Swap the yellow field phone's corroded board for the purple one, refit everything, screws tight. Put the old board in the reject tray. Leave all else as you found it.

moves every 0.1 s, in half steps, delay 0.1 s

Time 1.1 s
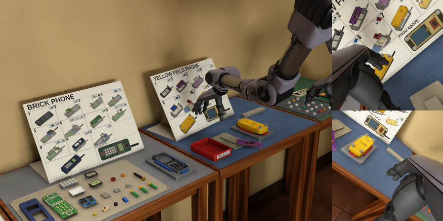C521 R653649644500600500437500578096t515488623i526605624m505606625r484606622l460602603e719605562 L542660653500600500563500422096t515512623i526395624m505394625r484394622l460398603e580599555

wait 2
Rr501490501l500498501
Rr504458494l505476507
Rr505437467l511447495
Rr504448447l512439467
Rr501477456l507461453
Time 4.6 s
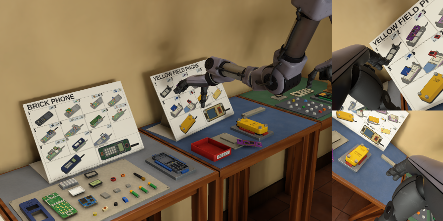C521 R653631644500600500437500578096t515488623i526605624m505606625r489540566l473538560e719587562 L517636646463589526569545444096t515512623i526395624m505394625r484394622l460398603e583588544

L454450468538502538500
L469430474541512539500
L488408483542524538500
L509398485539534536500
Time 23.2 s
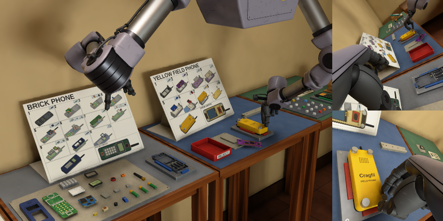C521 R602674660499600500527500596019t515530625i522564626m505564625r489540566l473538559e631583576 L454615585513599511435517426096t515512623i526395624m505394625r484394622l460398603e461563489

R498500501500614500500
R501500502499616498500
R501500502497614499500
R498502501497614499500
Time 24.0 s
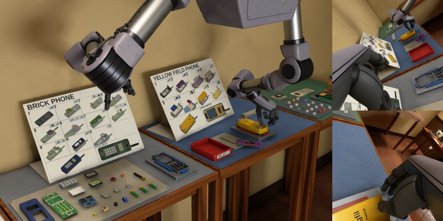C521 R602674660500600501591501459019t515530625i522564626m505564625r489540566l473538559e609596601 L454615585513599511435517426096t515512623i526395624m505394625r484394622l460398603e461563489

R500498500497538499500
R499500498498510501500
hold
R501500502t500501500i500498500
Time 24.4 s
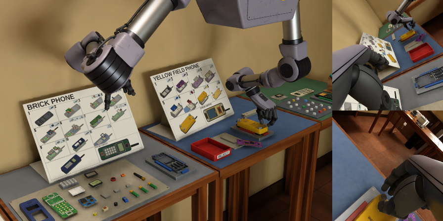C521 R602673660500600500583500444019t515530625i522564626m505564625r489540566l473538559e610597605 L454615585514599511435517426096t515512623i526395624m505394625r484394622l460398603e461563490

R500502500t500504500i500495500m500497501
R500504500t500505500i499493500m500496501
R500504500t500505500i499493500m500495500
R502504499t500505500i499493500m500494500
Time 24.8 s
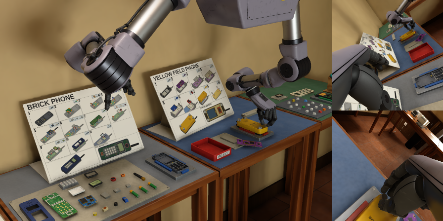C521 R602674660500600500583500445010t515534625i521558626m505560626r489540566l473538559e610597605 L454615585514599511435517426096t515512623i526395624m505394625r484394622l460398603e461563490

R502504499500498500500t500501500i500498499m500494500
R500502500500494500500m500494500
R499502498500490500500t501506498i500494498m500499498
R500502500500486500500t501511497i499492498m500498498r500500499l500500499
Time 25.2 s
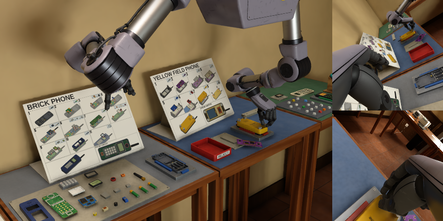C521 R602674660500600500586500448008t515534625i521557626m505556626r489540566l473538559e610597605 L454615585514599511435517426096t515512623i526395624m505394625r484394622l460398603e461563490

R500500500500480500500t501512497i499491498m500498498r500500497l500500497
R500500500500470500500
R500500500500446500500r500500497
R500500500501416502500m500496498r500500497l500500498
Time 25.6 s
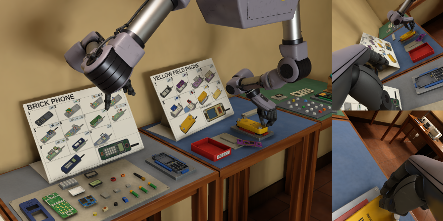C521 R602674661500600500594500465006t514535625i521556626m505557625r489540563l473538556e609597602 L454615585514599511435517426096t515512623i526395624m505394625r484394622l460398603e461563490

R499500498501396502500t502513496i499491497l500500498
R499500498502388499500m500495498r500500497l500500498
R500500500502388499500t502514496r500501497l500501498
R500500500503388501500l500501498
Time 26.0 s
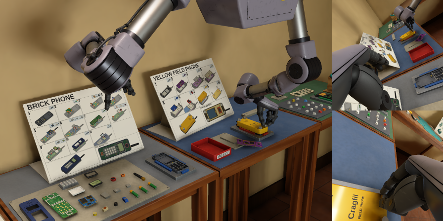C521 R602674660500600499587501550006t514535625i521556626m505556625r488541559l473538554e615592583 L454615585514599511435517426096t515512623i526395624m505394625r484394622l460398603e461563490

R500500500503390501500i499490497r500501498l500501498
R500500500501388502500
R500500500501388502500t502514495i499491497r500501498l500501498
R500500500501390502500
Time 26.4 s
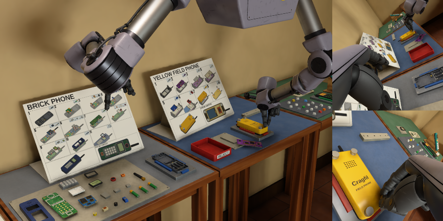C521 R602674660500600499532501595006t514535625i521555627m505556625r488542557l472539552e627586577 L454615585514598511435517426096t515512623i526395624m505394625r484394622l460398603e461563490

R500500500501402502500
R501500502501424502500
R501500502501438502500
R501500502499444503500
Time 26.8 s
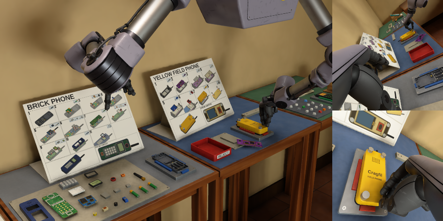C521 R602674660501600500467500594006t514534625i521555627m505555625r488542556l472540551e641579580 L454615585514598511435517426096t515512623i526395624m505394625r484394622l460398603e461563490

R501500502499442503500
R501500502500440500500
R501500502500440500500
R500500500498440501500
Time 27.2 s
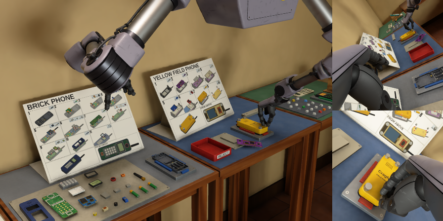C521 R602674660500600500426500568006t515534625i521555627m505555625r488542556l472540551e651575590 L454615585514599511435517426096t515512623i526395624m505394625r484394622l460398603e461563490

R500500500498430501500
R498500501498420501500
R498500501498410501500
R498500501498398501500
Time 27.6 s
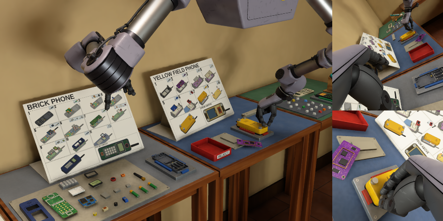C521 R602674660500600501403500525006t515535625i521555627m505555625r488542556l472540551e657572602 L454615585514598511435517426096t515512623i526395624m505394625r484394622l460398603e461563490

R498500501498392501500
R498500501498390501500
R498500501498390501500
R498500501497388499500
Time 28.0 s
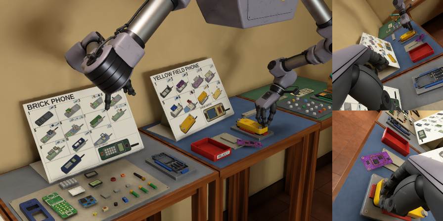C521 R602674660500600501415500447006t515534625i521555627m505555625r488542556l472540551e653576618 L454615585513599511435517426096t515512623i526395624m505394625r484394622l460398603e461563490

R498500501497388499500
R498500501499388498500
R498500501499386498500t500514496m500498499r500501500
R498500501499388498500
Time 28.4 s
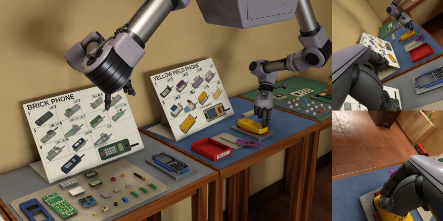C521 R603674660498600501493501400006t515535625i521555627m505555625r488543556l472540551e630590620 L454615585513599511435517426096t515512623i526395624m505394625r484394622l460398603e461563490

R498500501498412496500
R496500500498456496500
R497500499499486498500
hold
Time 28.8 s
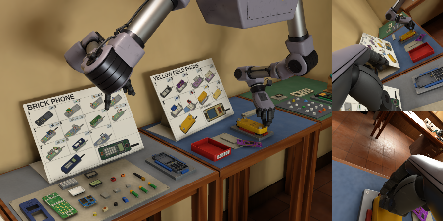C521 R602674660499600499533500406006t514535625i521556627m505556625r488543556l472540551e620594617 L454615585514599511435517426096t515512623i526395624m505394625r484394622l460398603e461563490

hold
R498500501500506500500t501508498i500495498m500498499
R498500501500518500500t500501500i500499500m500499500
R500500500500554500500t500499500i500501500m500501500
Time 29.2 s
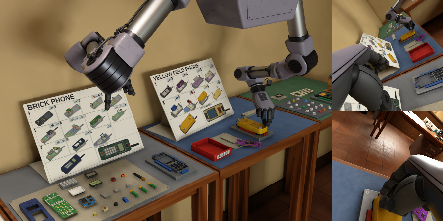C521 R602674660499600500531500405007t514535625i521556627m505556625r488543556l472540551e620594617 L454615585514598511435517426096t515512623i526395624m505394625r484394622l460398603e461563490

R500500500500592500500
R501498502500610500500t500499500m500502500
R500496500498616501500t500499500i500501500
R500496500499616503500t500496500i500504500m500505500
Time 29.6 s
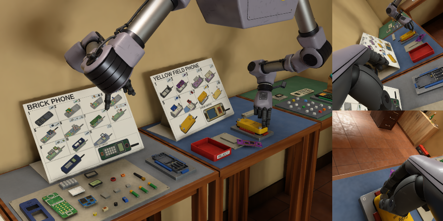C521 R602674660501600500464500407010t514533625i521558627m505558626r488543556l472540551e634588621 L454615585514598511435517426096t515512623i526395624m505394625r484394622l460398603e461563489

R500498500501614502500t501494499i501509498m500506499r500498504l500499504
R500498500501616502500t501496500m500505500r500497506l501498505
R499498498499616503500t501500500i500504499m500502500r500497507l501498507
R502500499501614502500i500499500r500499506
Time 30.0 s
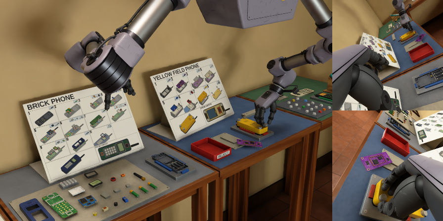C521 R602674660500600499403500476022t514528625i522566625m505564625r489540561l473538556e656574616 L454615585514598511435517426096t515512623i526395624m505394625r484394622l460398603e461563490

R499502498501610502500r500500504l500500503
R499500498501598502500l500500502
R500498500502584499500r500500501
R498498501502578499500r500500501
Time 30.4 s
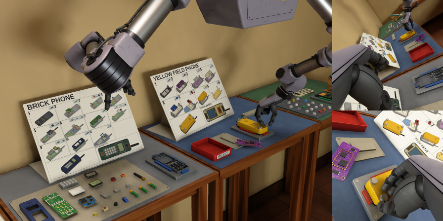C521 R602674660500600498412501548019t515530625i522564625m505564625r489540565l473538559e656572599 L454615585514598511435517426096t515512623i526395624m505394625r484394622l460398603e461563490

R497500499502570499500
R499502498504564498500
R500500500504562498500
R497500497502562499500
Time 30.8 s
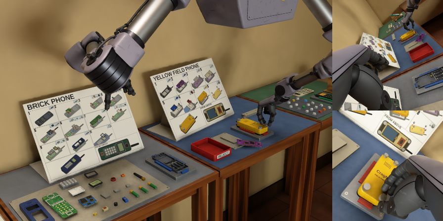C521 R602674660499600499446501584019t515530625i522564625m505564625r489540566l473537559e647577584 L454615585514599511435517426096t515512623i526395624m505394625r484394622l460398603e461563490

R496500500502562499500
R498502501502564499500
R498500501500564500500
R499500503500578500500
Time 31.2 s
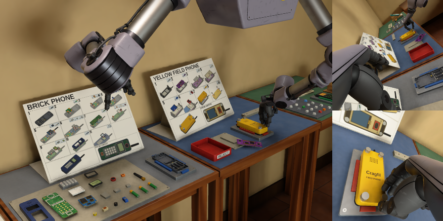C521 R602674660499600499491501600019t515530625i522564625m505564625r489540566l473537559e639580579 L454615585514599511435517426096t515512623i526395624m505394625r484394622l460398603e461563490

R499500503500598500500
R499500503500612500500
R498500501499612498500
R500500500499614498500
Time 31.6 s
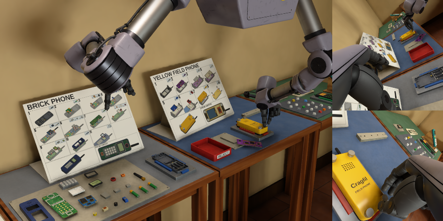C521 R602674660498600500564501577019t515530625i522564625m505564625r489540566l473537559e622588578 L454615585513599511435517426096t515512623i526395624m505394625r484394622l460398603e461563489

R500500500497616499500
R501500502497616499500
R499500503497612497500
R500502500496614500500
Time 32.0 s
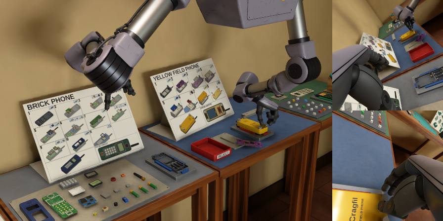C521 R602674661499600501600501502019t515530625i522564625m505564625r489540566l473537559e610595592 L454615585513599511435517426096t515512623i526395624m505394625r484394622l460398603e461563489

R500500500496616500500
R503498501496582500500
R501498502496540500500
hold
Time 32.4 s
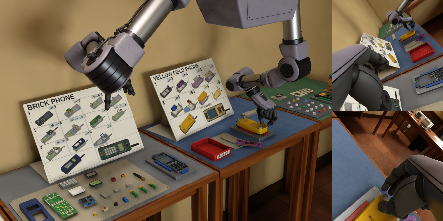C521 R602673661500600500584501446019t515530625i522564625m505564625r489540566l473537559e610597604 L454615585514598511435517426096t515512623i526395624m505394625r484394622l460398603e461563489

hold
Rt500502500
R502502499t500505500i500496500m500496500
R501504497t500506500i500495500m500495500
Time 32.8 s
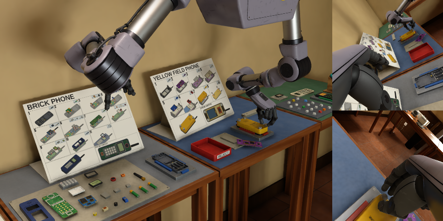C521 R602674661499600499583500445016t515532625i522563625m505563625r489540566l473537559e610597606 L454615585514599511435517426096t515512623i526395624m505394625r484394622l460398603e461563490

R501504497t500506500i500495500m500495500
R501504497i499495500m500495500
R501504497500496500500t500501499i499495500m500495500
R499502498500492500500i500499500m500495500
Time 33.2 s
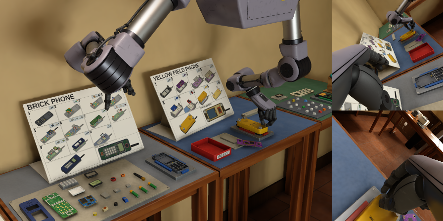C521 R602674660499600499584500445008t515535625i521558626m505558626r489540566l473537559e610597606 L454615585514599511435517426096t515512623i526395624m505394625r484394622l460398603e461563490

R499502498500488500500t501507498i500498499m500499499
R500502500500484500500t501513497i500497498m500499498r500500498l500500498
R500500500500476500500t501515496i500495498m500497498r500500497
R500500500502464499500t501514496i499494498m500496498l500500497
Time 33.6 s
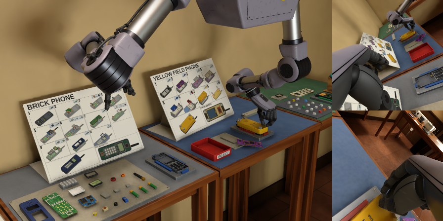C521 R602674660499600499589500454007t515536625i521558625m505557625r489540565l473538559e610597604 L454615585514599511435517426096t515512623i526395624m505394625r484394622l460398603e461563490

R502500499503434501500i499493498m500494498r500500497
R502500499501406502500m500494497r500500497l500500498
R502500499502392499500l500500498
R500500500502388499500r500500497l500500498
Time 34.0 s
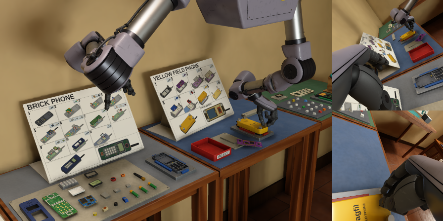C521 R602674660499600499598501518006t515536625i521557625m505556625r489540561l473538555e612594589 L454615585514599511435517426096t515512623i526395624m505394625r484394622l460398603e461563490

R500500500502388499500
R501500502503390501500m500495498r500501497l500501498
R501500502503390501500
R501498502503386501500
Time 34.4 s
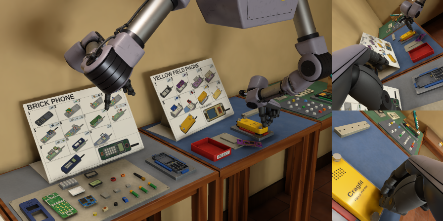C521 R602674660500600499562501578006t515536625i521557625m505556625r488541558l473538553e620589579 L454615585514599511435517426096t515512623i526395624m505394625r484394622l460398603e461563490

R501498502501386502500r500501498l500501498
R499500503502392504500
R499498503502412504500
R500498504501432502500
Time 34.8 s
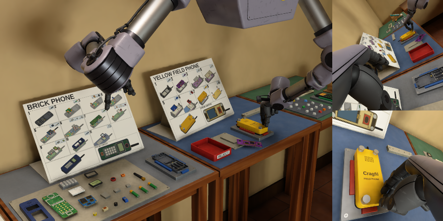C521 R602674660500600499485501599006t515536625i521557625m505556625r488542556l472539551e638581578 L454615585514598511435517426096t515512623i526395624m505394625r484394622l460398603e461563490

R499498503501442502500
R500498504501444502500
R500500504501442502500
R499498503501438502500
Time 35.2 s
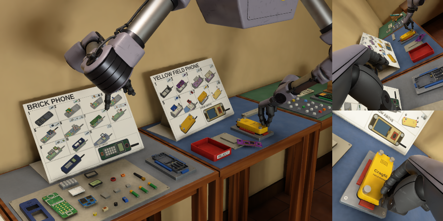C521 R602674660500600500444500583006t515536625i521557625m505556625r488542556l472539551e646577583 L454615585514599511435517426096t515512623i526395624m505394625r484394622l460398603e461563490

R497498503500438500500
R497498503500432500500
R497500503498422501500
R496498502498416501500
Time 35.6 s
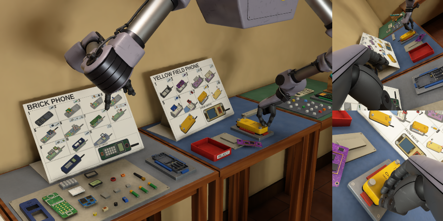C521 R602674660501600500412500547006t515536625i521557625m505556625r488542556l472539551e655574595 L454615585514598511435517426096t515512623i526395624m505394625r484394622l460398603e461563490

R496498502499404503500
R496500502499394503500
R496498502499388503500
R496498502498386501500t500514496r500501500l500501499
